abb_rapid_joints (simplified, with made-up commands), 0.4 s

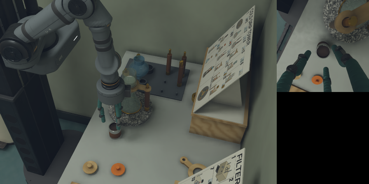R joints 75 -85 45 128 -1 8 22, 389 -96 863, 0 0 -100, 24 97 0, 66. Torso joints 832. Camera 726 -842 1852, -21 67 -72, 95 30 0
MoveAbsJ [74.6,-85.4,45.5,127.7,-1.3,7.6,22.2], v10, fine, tool0;
g_MoveTo 66.0;
Set_torso [832.2];

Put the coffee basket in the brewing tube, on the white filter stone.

MoveAbsJ [74.6,-85.5,47.0,127.2,-0.9,6.4,22.4], v20, fine, tool0;
